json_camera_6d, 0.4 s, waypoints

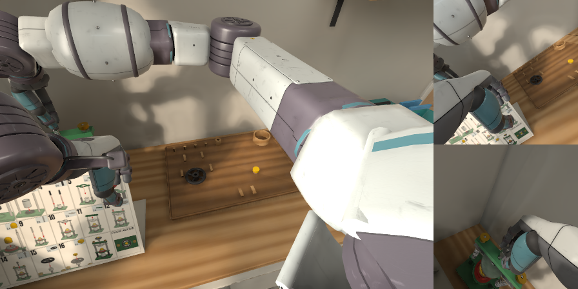R -479 -66 556, -3 77 64, -59 -53 61, 17, tips 15 39 152, 34 76 154, 8 77 154. L -209 91 413, 0 75 66, 20 65 -73, 36, tips 22 -30 153, 33 -86 155, 9 -86 154. Base. Head -52 42. Camera 639, 0 -75 -66
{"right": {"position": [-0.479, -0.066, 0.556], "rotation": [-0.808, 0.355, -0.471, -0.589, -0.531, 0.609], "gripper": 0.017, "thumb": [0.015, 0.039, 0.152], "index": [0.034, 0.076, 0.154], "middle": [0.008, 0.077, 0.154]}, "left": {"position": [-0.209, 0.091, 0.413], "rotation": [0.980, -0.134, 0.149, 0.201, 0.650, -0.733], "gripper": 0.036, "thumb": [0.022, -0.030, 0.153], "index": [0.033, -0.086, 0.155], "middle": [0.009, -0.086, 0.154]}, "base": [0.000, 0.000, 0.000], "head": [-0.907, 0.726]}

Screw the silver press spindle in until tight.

{"right": {"position": [-0.479, -0.065, 0.555], "rotation": [-0.711, 0.430, -0.556, -0.702, -0.476, 0.530], "gripper": 0.002, "thumb": [0.022, 0.060, 0.146], "index": [0.032, 0.067, 0.151], "middle": [0.009, 0.066, 0.150]}, "left": {"position": [-0.210, 0.092, 0.413], "rotation": [0.980, -0.135, 0.149, 0.201, 0.651, -0.732], "gripper": 0.036, "thumb": [0.022, -0.030, 0.153], "index": [0.033, -0.086, 0.155], "middle": [0.009, -0.086, 0.154]}, "base": [0.000, 0.000, 0.000], "head": [-0.907, 0.726]}
